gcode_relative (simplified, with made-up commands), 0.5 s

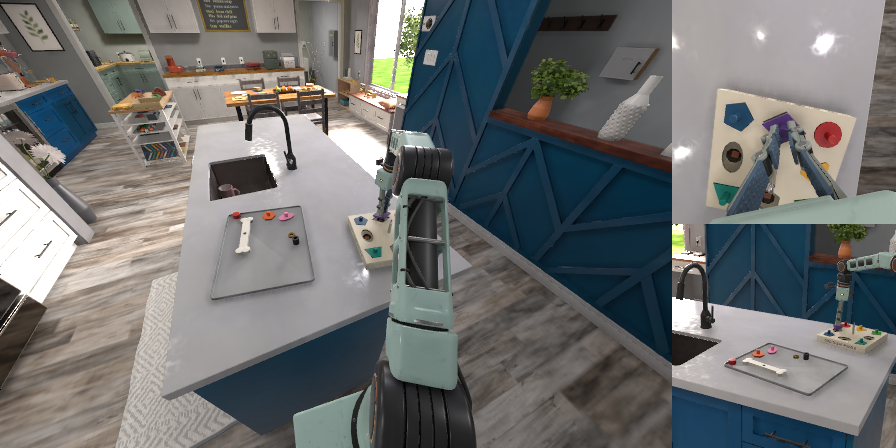R 650 -266 84, 6 2 -100, 39 -92 0, 14. Base. Head -16 41. Camera 1 112 630, 73 -20 -65, -27 -96 0

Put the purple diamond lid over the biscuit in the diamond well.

G91 G1 X-1.7 Y0.3 Z-7.1 A0.0 B0.0 C0.0 S0.0
